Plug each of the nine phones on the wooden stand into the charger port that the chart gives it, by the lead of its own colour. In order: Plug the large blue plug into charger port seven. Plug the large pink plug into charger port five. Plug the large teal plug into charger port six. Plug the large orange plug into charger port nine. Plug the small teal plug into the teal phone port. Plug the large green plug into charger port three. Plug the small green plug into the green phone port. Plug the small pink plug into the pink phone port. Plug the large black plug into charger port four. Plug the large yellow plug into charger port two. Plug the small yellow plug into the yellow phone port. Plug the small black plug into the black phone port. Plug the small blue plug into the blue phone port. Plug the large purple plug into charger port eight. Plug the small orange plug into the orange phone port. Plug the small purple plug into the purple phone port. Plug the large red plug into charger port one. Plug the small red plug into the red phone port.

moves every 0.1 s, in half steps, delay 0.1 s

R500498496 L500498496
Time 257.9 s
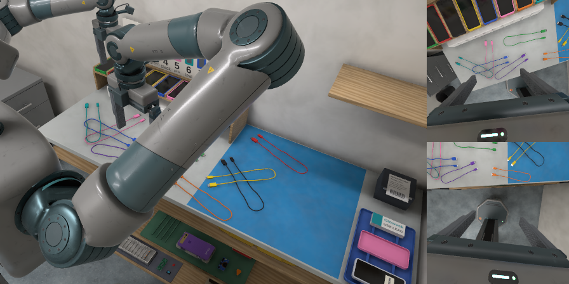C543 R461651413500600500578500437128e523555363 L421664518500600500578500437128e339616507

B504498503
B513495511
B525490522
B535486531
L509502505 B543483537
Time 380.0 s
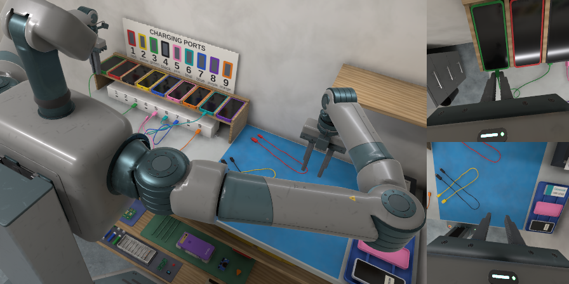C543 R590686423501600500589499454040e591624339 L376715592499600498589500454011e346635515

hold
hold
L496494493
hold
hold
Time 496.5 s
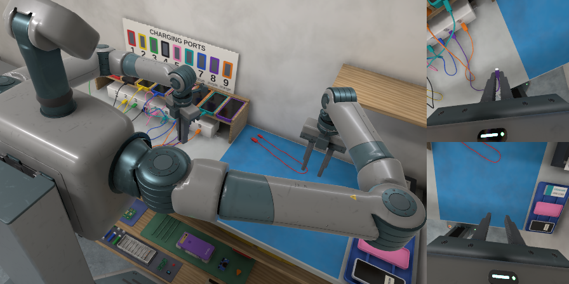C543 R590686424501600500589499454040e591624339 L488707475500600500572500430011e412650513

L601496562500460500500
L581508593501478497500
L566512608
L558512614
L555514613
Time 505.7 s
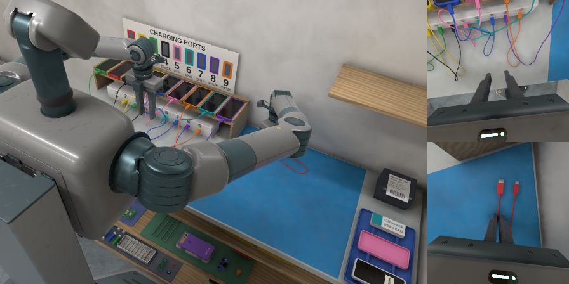C543 R576746506500600500577500563002e566653424 L450699496500600499588500453039e369644519

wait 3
R490486485500502500500
R481476467500504500500
R468474443500510500500e544482445
R456484421500514500500e551482433 L498498496
R447492408501518502500e550486428
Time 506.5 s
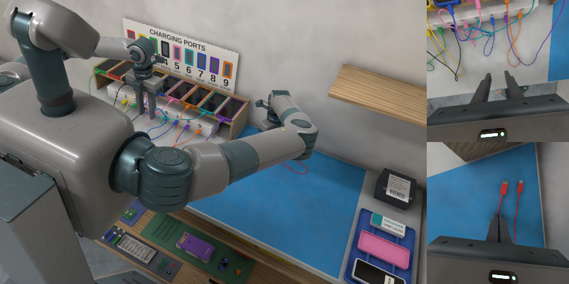C543 R573743501501600500579499561002e570651419 L450699497500600499588500453039e369644519

R443494404499518503500
R443494404499520503500
R441496405498520501500
R437498406498520501500
R432498409498518501500
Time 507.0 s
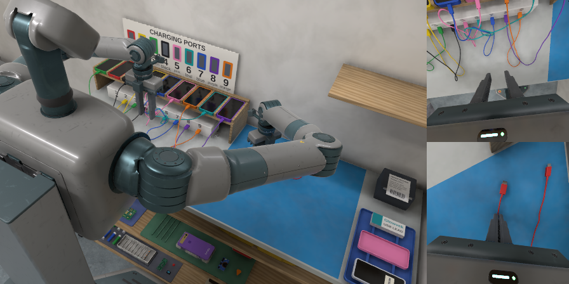C543 R561742482501600501587499550002e581648402 L450699496500600499588500453039e369644519

R426498415499518503500
R420498420499518503500e509506470
R417498424498520501500e507504478
R416498427498520501500
R416498427498518501500
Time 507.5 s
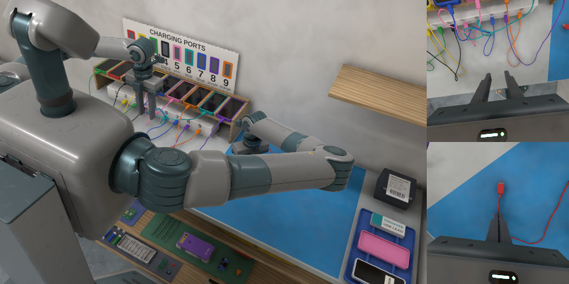C543 R546742464501600501593499537002e585649392 L450699496500600499588500453039e369644519

R423500430498518501500
R443510447498514501500
R465520468
R484518486
R495510494500502500500
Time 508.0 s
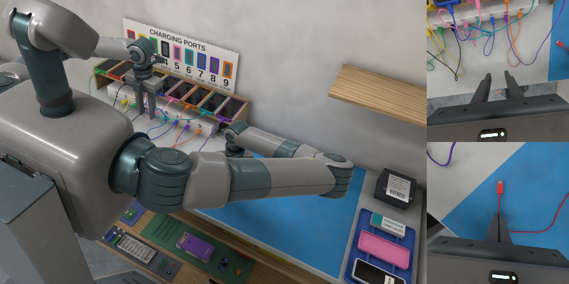C543 R532743451501600500597499526002e585653389 L450699496500600499588500453039e369644519

R499502498
hold
hold
R499498498500500500526
hold
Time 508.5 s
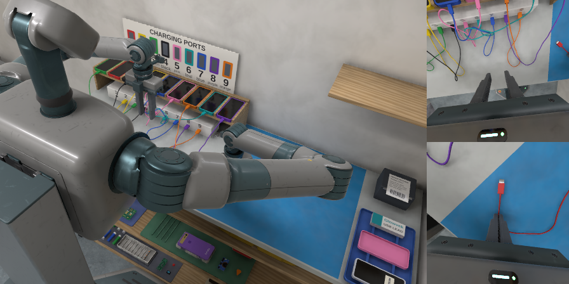C543 R531745451501600500597499525004e584654389 L450699496500600499588500453039e369644519

hold
hold
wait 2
R497472499
R499442498 L503498496500498500500
R504400498500502500500e515444494 L523500488500492500500
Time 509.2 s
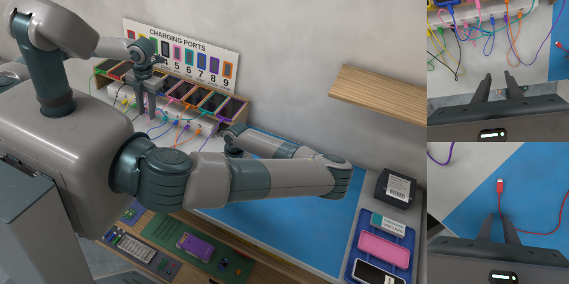C543 R531743451500600500597500525028e585653389 L450699496500600499588500453039e369644519

R511374492500506500503e519426485 L551502477500484500500
R539364480500514500500 L591504466500474500500
R572374465498526501500 L621506455500464500500
R601394451498536501500 L643508445502458499500
R619410442498542501504 L653508442502456499500
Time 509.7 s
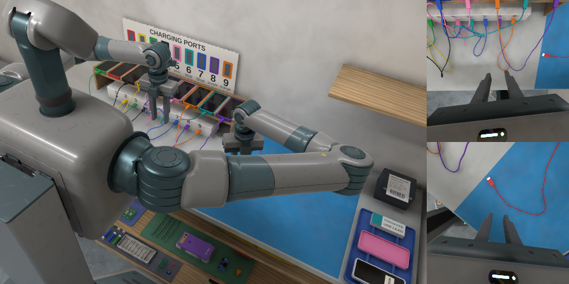C543 R542715446500600500599500512031e590637377 L470701490499600499596500472039e391646518

R628420437500546500500 L654508441502454499500
R628422437500546500500 L653508442502454499500e657504454
R628424439500548500500 L650508442501454497500e654500444
R627424440500546500504 L649510444501454497500
R625426441499546498500 L646518446501456497500
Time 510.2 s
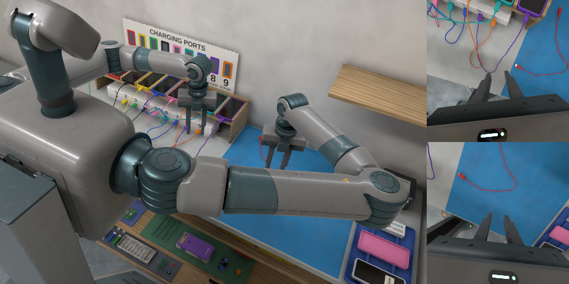C543 R567700434500600501598500481039e592630355 L500702478499600499600501503039e419647511

R618428445499542498500e491478430 L636532449501458497500
R597442452499536498500e493480447 L606564460501468497500
R572454465499526498500 L567594474501478497500
R537472480499516498500 L530616489
R514486493 L508620498
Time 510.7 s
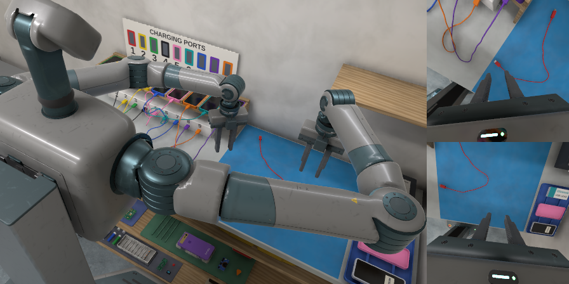C543 R590687423500600500589501454039e591625338 L525717469498600499596502528039e444654494

L499604503
L496580500e497542486
L497548499e500522491
hold
L497506499
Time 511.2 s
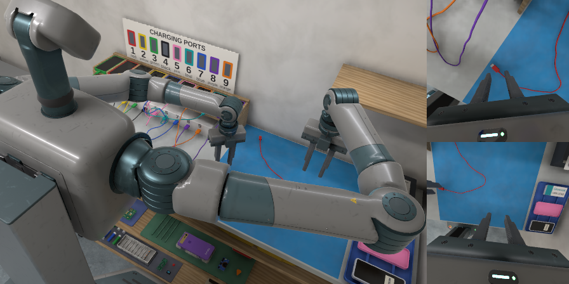C543 R591687423500600500588500453039e591625338 L525734469499600499596501528039e443663492

hold
hold
hold
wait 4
L496498500
hold
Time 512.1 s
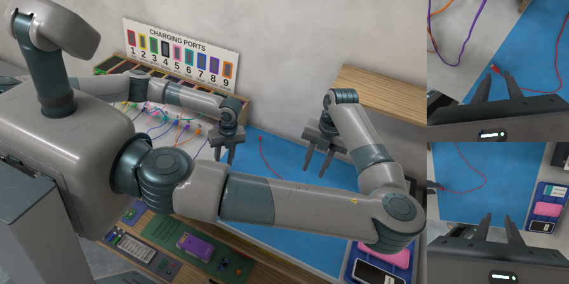C543 R591687423500600500588500453039e591625338 L525734469500600499596500528039e443663492

hold
hold
L497500499500492500500
L497504499500484500497
L496508500500476500500
L496508500502474499500
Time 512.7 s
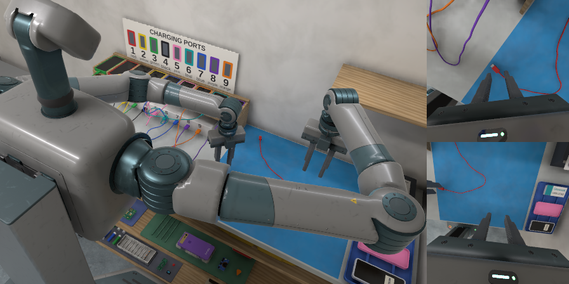C543 R591687423500600500588500453039e591625338 L525734469500600499595501532036e443664492

L496510500502472499500
L496510500500470500496
L494510501500470500500
L494510501500470500500
L494510501500470500500
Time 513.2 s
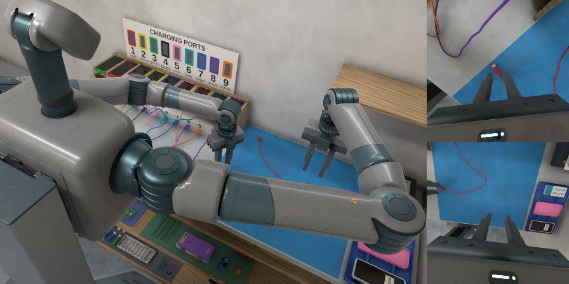C543 R591687423500600500588500453039e591625338 L525737469500600499586501551032e442667491

L496510500500470500495
L496508500500470500500e502508495
L496508500502472499500e502508495
L496510500502472499500e500508496
L496514500500472500500
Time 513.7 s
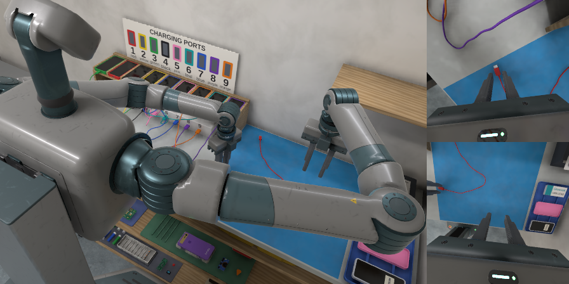C543 R591687423500600500588500453039e591625338 L524739470500600500572501569027e441669490

L496520500500480500500
L497526499500488500497
L496522497500496500497
hold
hold
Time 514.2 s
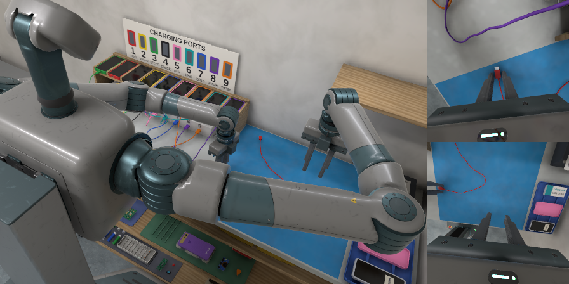C543 R591687423500600500588500453039e591626338 L524744470499600500562501578024e441672489

hold
L497498499501500497491
hold
L497498499500500500500
hold
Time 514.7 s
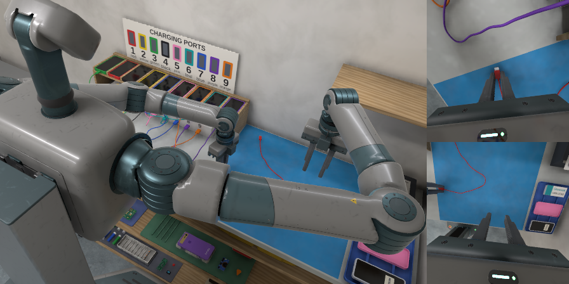C543 R591687423500600500588500453039e591626338 L524745470500600500562500578016e440673489

L497500499
L497502499
L497504499
L497506499
L497506499
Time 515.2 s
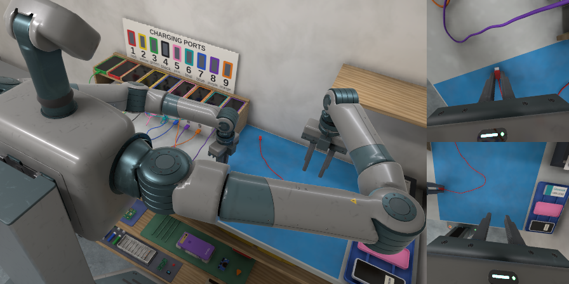C543 R591687423500600500588500453039e591626338 L524745470500600500562500578016e441673489

hold
hold
L497502499500500500492
L497502499500500500492
L497502499500500500492
hold
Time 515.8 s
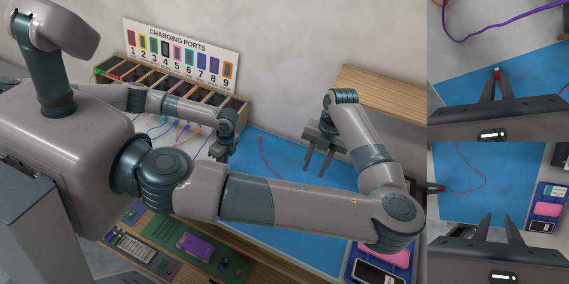C543 R591687423500600500588500453039e591626338 L524746470500600500562500578015e441673488

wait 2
L494478489500506500500
L491450478500514500500
L486416460500528500500e505460518
L479396448500538500500e510448519
L476384438500544500500e514442518
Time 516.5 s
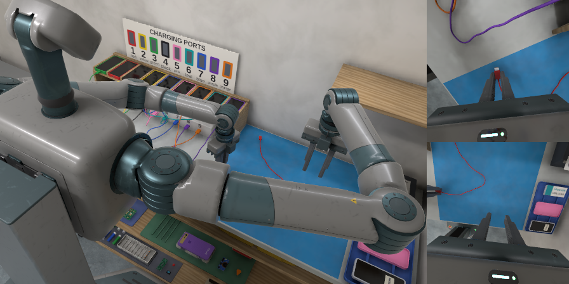C543 R591687424500600500588500453039e591626338 L523737466500600500570500571015e441670490

L474380437498542501500e516442514
L473378440498534501500e519440510
L470376443498526501500
L468374447498520501500e520418512
L466374448499518503500e520384517
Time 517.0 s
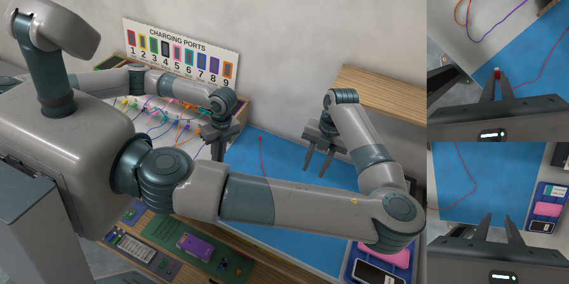C543 R591687423500600500588500453039e591625338 L518711453501600500586499551015e443658494

L465374451499514503500e519370515
L464374449499514503500e515362510
Re501506506 L464374449498514501500e511364503
L466372448498514501500e505358497
L467372450498512501500e503364489
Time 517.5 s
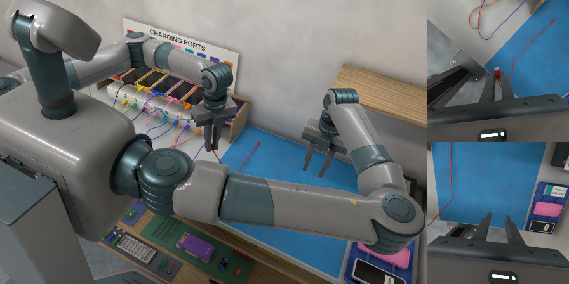C543 R591687424500600500588500453039e591626338 L510682442500600500592499540015e446625497

L465374451498512501500e498360483
L454378456498512501500e487372484
L440386468498512501500e466370491
L415410493498510501500e441402513
L394434517
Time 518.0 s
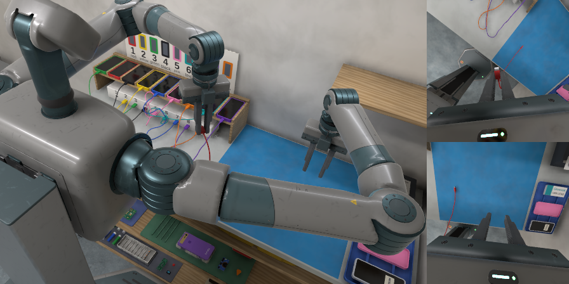C543 R591687423500600500588500453039e591626338 L502659434500600500595500532015e444601495

L378456535498504501500
L372468545
L370474550e377464546
L372476549e370462541
L375480554501500502500
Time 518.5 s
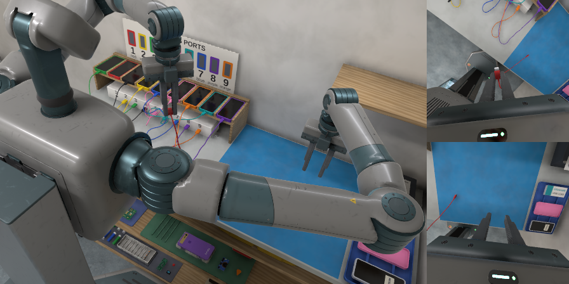C543 R591687424500600500588500453039e591626338 L476650443501600500595499530015e422591505

L377486562
L383494575
L388500584
L390506587
L390506587
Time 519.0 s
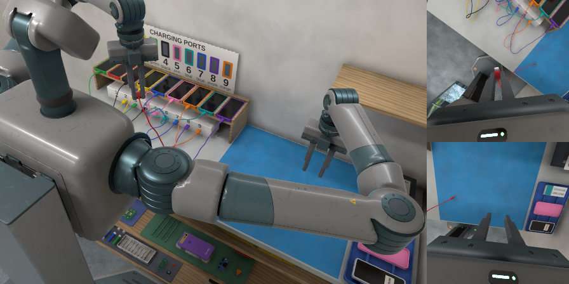C543 R591687424500600500588500453039e591626338 L452648457501600500596499529015e391590513

L392506586
L392504586
L392506586501502502500
L392510586
L392516586501504502500
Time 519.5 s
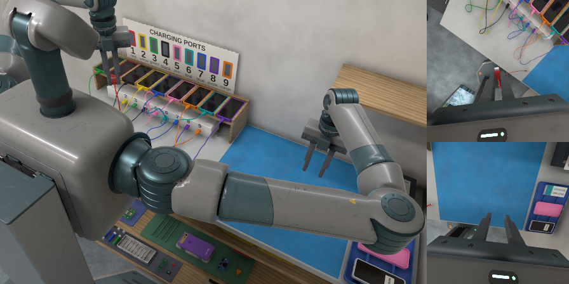C543 R591687423500600500588500453039e591626338 L429650476501600499596499529015e358600515

L391524585501506502500
L392532582501510502500
L393540576501512502500
L392546575503514501500
L392548575503514501500
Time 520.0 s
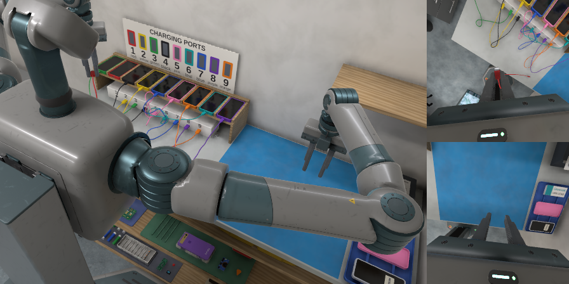C543 R591687424500600500588500453039e591626338 L406656494501600499597500523015e328613507

L392548575503516501500
L395548575503516501500
L399550578503516501500
L407554581501518502500
L431566588501524502500
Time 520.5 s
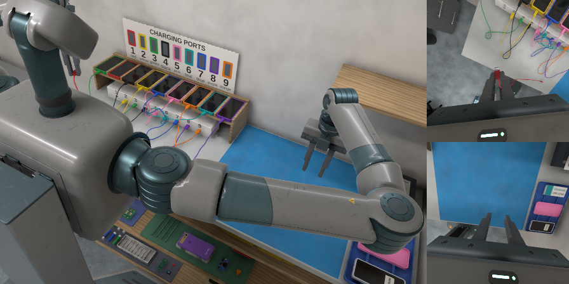C543 R591687424500600500588500453039e591626338 L384667511501600499599499511015e306623492

L460576596503530501500
L490584600503536501500
L507584596503536501500
L510560567503526501500
L504532534
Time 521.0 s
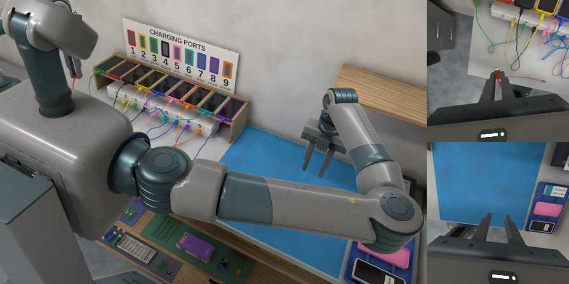C543 R591687424500600500588500453039e591626338 L379683531500600498599500488015e304628490

L501508511504506500500
hold
hold
hold
hold
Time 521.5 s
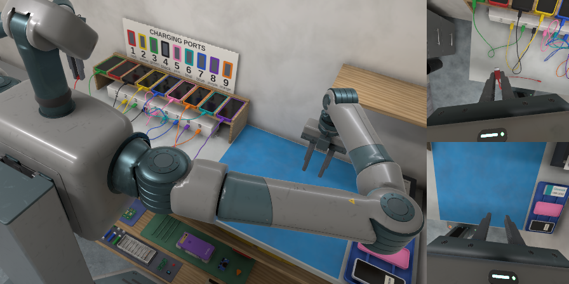C543 R591686423500600500588500453039e591626338 L379685533500600500599500484015e305629491

hold
L504500498
hold
hold
hold
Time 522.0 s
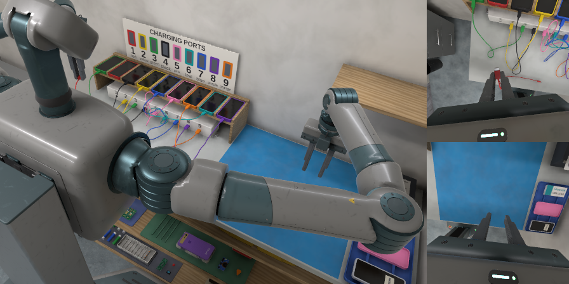C543 R591687424500600500588500453039e591626338 L380686533500600500599500483015e306630492

hold
L505528531500512500500e517506516
L512560566500526500500e534512530
L521584591500532500500
L528588601502534499500
L542572614503530501500
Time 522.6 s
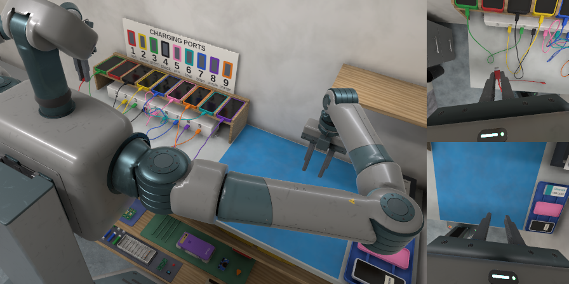C543 R591687423500600500588500453039e591626338 L382694542500600499596500472015e311631496

L551556622504528500500
L552562613504522500500
L544584592504516500500
L529610559503510501500
L516622535e549548515
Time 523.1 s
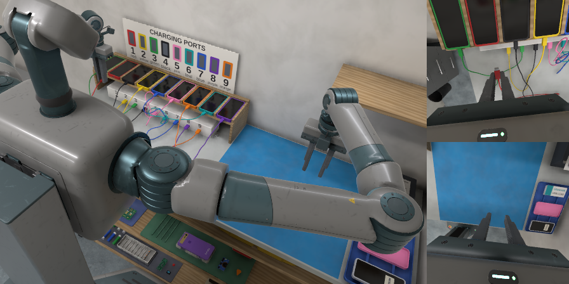C543 R591687424500600500588500453039e591626338 L391710566500600499589499455015e329639508

L508622519
L505612513
L507592512
L506568511
L504540507
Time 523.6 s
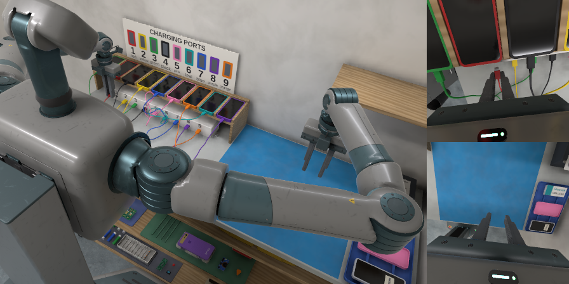C543 R591687424500600500588500453039e591626338 L394735572499600499588500453015e338649510

L501520502502500499500
hold
hold
hold
hold
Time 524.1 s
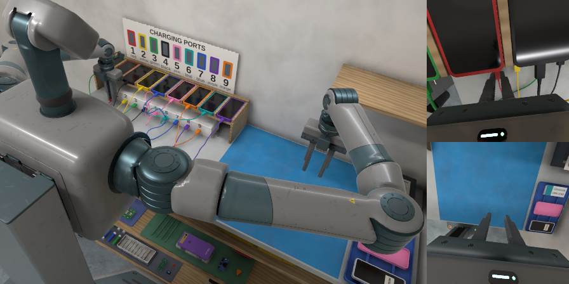C543 R591687423500600500588500453039e591626338 L395740573500600500588500453015e340652510

hold
hold
hold
L498496496
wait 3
L498498501
L497498504500498500500
L499498507
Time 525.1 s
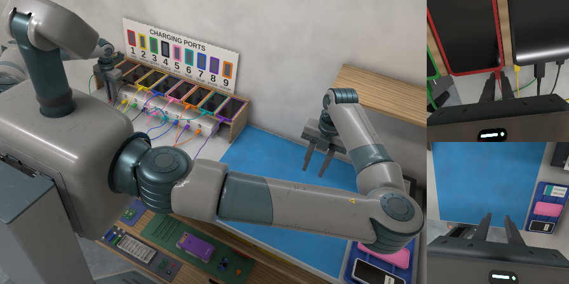C543 R591687424500600500588500453039e591626338 L395740573500600500588500453015e340652510

L501498506
L502498508
L502498508502500499500
L505498509
L505498509
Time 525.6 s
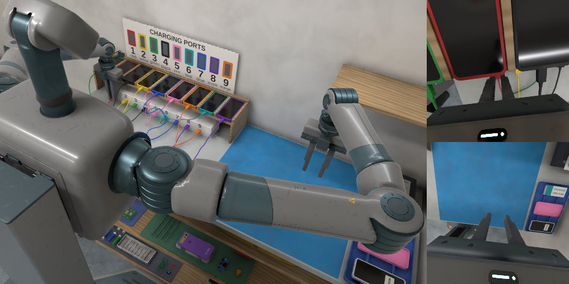C543 R591687424500600500588500453039e591626338 L395740575500600500589500453015e342652511

L506498511
L507498514
L509498518
L509498518
hold
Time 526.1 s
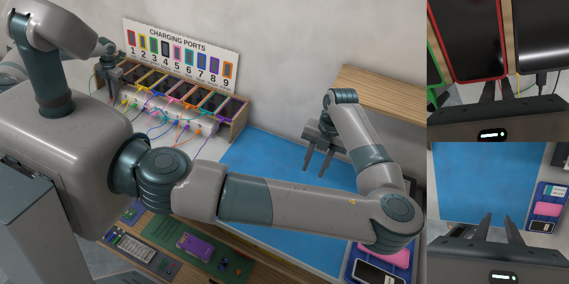C543 R591687423500600500588500453039e591626338 L396740576499600499589500453015e344652512

hold
L502498504
L499498498
L497498495
L496498493
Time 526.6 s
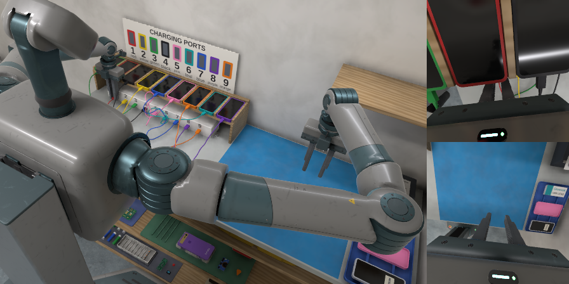C543 R591687423500600500588500453039e591626338 L396740577500600499588500453015e345653512

hold
hold
hold
L499498494498500501512
hold
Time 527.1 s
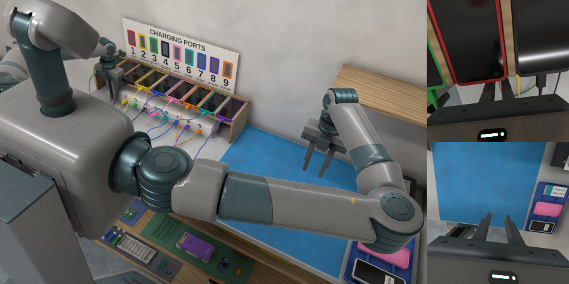C543 R591687424500600500588500453039e591626338 L396740577500600501588500453015e343652511

hold
hold
hold
hold
hold
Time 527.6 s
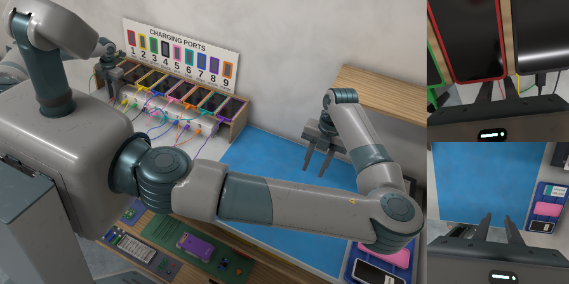C543 R591687424500600500588500453039e591626338 L396740576500600500589500454027e343652511

L495472496
L494444492e488470504
L489404483
L486378473
L483358464500502500500
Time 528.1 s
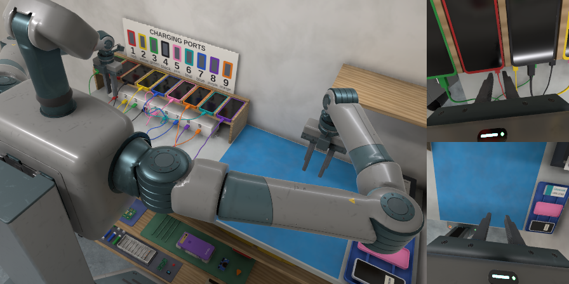C543 R591687424500600500588500453039e591626338 L395730574500600500589500453027e340648511

L488358452500508500503
L507384424498524501500
L531420396497544499500e469466489
L550458372497562499500
L561480362498570501503
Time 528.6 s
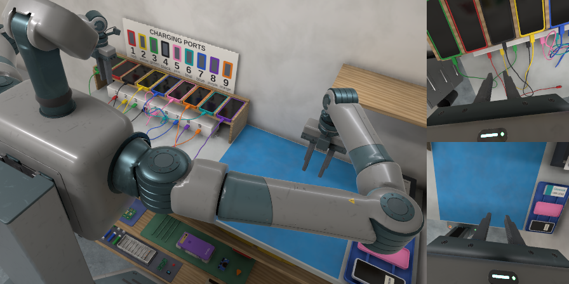C543 R591687423500600500588500453039e591626338 L397705560500600501580500439030e329637508

L566494355498574501500
L570498355498576501500
L569500353496576500500
L569500353496576500503e534504518
L569500353497576499500
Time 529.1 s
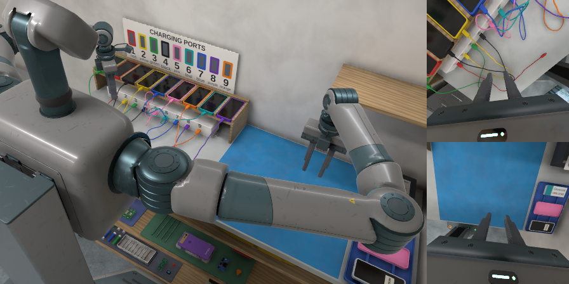C543 R591687424500600500588500453039e591626338 L411704530500600501536501407036e328637507

L570500355497576499500
L570500355497576499500
L569502355497576499504
L566514359497574499500
L559532372498568501500
